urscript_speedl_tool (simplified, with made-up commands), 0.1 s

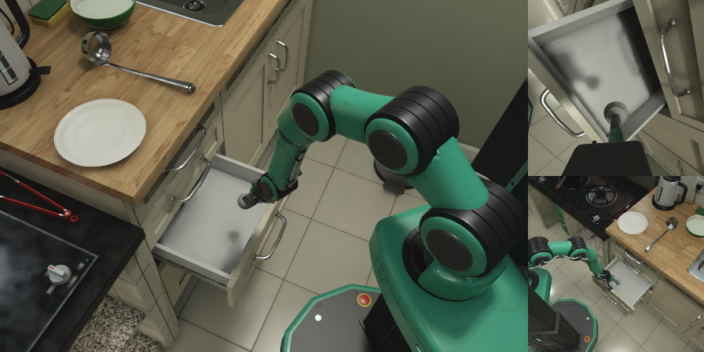R -30 1080 682, -30 88 37, -57 -47 67, 40. Camera 1715, 2 81 58, 100 -2 0

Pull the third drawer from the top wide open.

speedl(in_tool([-0.036, 0.029, 0.022, 0.68, 0.03, 0.27]), a=5)
rq_move(0)
